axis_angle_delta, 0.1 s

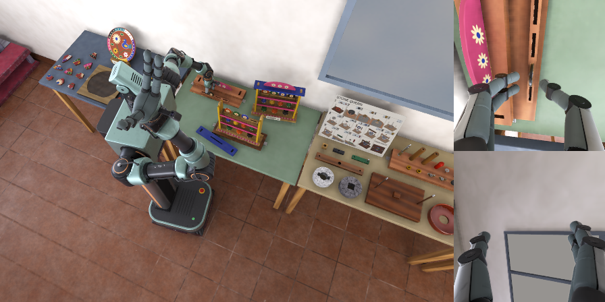R 321 -258 2088, 22 -31 93, 15 95 28, 126, tips 0 -75 146, 12 74 147, -12 74 147. L 103 690 833, 1 8 -100, -16 -98 -8, 32, tips 0 25 146, 12 -24 147, -12 -24 146. Base. Camera 591 -562 2553, -13 42 -90, 97 25 -3

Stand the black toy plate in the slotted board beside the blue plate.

right position: -0.1 0.0 0.0; rotation: 0.32 -0.91 0.26 0.1; index: 0.0 0.0 0.0
left position: -0.1 -0.1 -1.2; rotation: 0.92 -0.39 0.10 0.3; gripper: 2.2; thumb: 0.0 -0.4 0.0; index: 0.0 0.4 0.0; middle: 0.0 0.4 0.0
base: 0.0 0.0 0.0
